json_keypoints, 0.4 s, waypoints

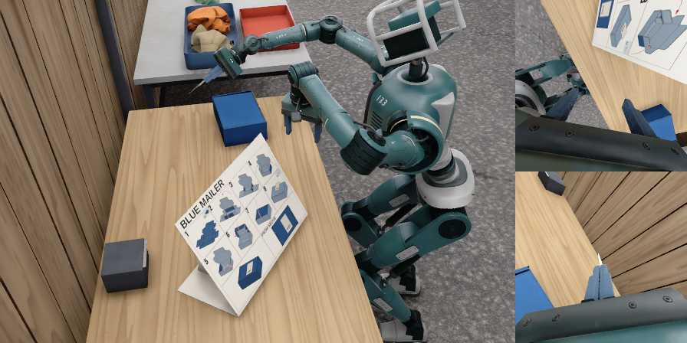R 716 -164 233, 70 63 -35, 56 -17 81, 0. L 346 187 252, 0 -14 -99, 94 -34 5, 80. Base. Camera 252 1412 1086, 15 -77 -62, -99 -15 -5
{"right": {"points": [632.2, -240.1, 274.9, 710.1, -162.8, 225.3, 721.3, -166.2, 241.5]}, "left": {"points": [346.0, 203.3, 371.2, 393.2, 169.6, 254.9, 299.7, 203.6, 249.8]}, "base": [0.0, 0.0, 0.000]}

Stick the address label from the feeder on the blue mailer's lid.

{"right": {"points": [591.6, -331.9, 258.0, 621.5, -226.8, 207.3, 633.5, -224.4, 223.4]}, "left": {"points": [346.2, 203.0, 370.9, 393.4, 169.4, 254.6, 299.8, 203.4, 249.5]}, "base": [0.0, -0.1, 0.000]}
